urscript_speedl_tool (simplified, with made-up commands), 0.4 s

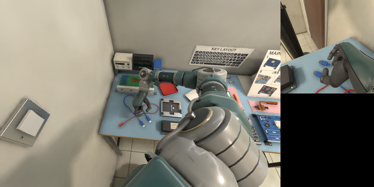R 24 659 313, 31 82 -48, -80 -5 -60, 15, tips 17 26 106, 17 68 108, 6 44 74, -10 40 66, -21 39 60. Base. Head -42 55. Camera 719, 0 82 57, 100 0 0

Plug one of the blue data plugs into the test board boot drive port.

speedl(in_tool([0.009, 0.005, 0.009, 0.16, 0.02, -0.25]), a=5)
rq_move(215)
set_thumb([0.000, 0.000, 0.000])
set_index([0.000, 0.000, 0.000])
set_middle([0.000, 0.000, 0.000])
set_ring([0.000, 0.000, 0.000])
set_little([0.000, 0.000, 0.000])
set_base([0.000, 0.000, 0.000])
set_head([0.00, 0.00])
